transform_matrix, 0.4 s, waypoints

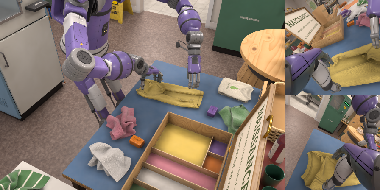R 342 -71 870, 1 6 -100, 36 93 6, 81, tips 15 -1 124, 21 93 127, 4 97 125, -13 95 122. L 525 31 875, 1 -1 -100, -45 89 -2, 66, tips 15 -7 124, 21 -87 125, 4 -88 125, -12 -88 122. Base. Camera 765 -1006 1699, -33 67 -66, 89 45 0
right matrix: -0.933 0.359 0.011 0.342 0.359 0.932 0.056 -0.071 0.010 0.056 -0.998 0.870; gripper: 0.081; thumb: 0.015 -0.001 0.124; index: 0.021 0.093 0.127; middle: 0.004 0.097 0.125; ring: -0.013 0.095 0.122
left matrix: -0.892 -0.451 0.012 0.525 -0.451 0.892 -0.013 0.031 -0.005 -0.017 -1.000 0.875; gripper: 0.066; thumb: 0.015 -0.007 0.124; index: 0.021 -0.087 0.125; middle: 0.004 -0.088 0.125; ring: -0.012 -0.088 0.122
base: 0.000 0.000 0.000

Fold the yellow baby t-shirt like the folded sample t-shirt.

right matrix: -0.857 0.515 0.004 0.331 0.515 0.857 0.014 -0.093 0.004 0.014 -1.000 0.875; gripper: 0.074; thumb: 0.015 0.007 0.124; index: 0.021 0.104 0.125; middle: 0.004 0.089 0.125; ring: -0.013 0.089 0.122
left matrix: -0.766 -0.642 0.000 0.464 -0.642 0.766 -0.002 0.064 0.001 -0.001 -1.000 0.884; gripper: 0.058; thumb: 0.015 -0.014 0.124; index: 0.021 -0.082 0.125; middle: 0.004 -0.085 0.125; ring: -0.012 -0.083 0.122
